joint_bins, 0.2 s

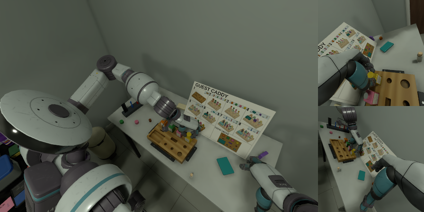R joints 25 69 60 115 103 -106 -14, 453 -566 1065, 0 1 -100, 83 56 0, 119, tips 21 -14 152, 30 130 154, 6 130 155. L joints 139 14 -97 114 70 -58 55, 588 -245 902, 1 1 -100, -59 81 1, 18, tips 23 -39 152, 34 -76 154, 9 -78 154. Torso joints 276. Camera 221 -454 1634, 45 50 -74, 63 -76 -13

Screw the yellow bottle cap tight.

128 128 128 128 128 128 128 255 128 128 128 128 128 128 128 128 128 121 132 132 118 162 146 52 6 128 128 128 128 128 128 128 128 128 128
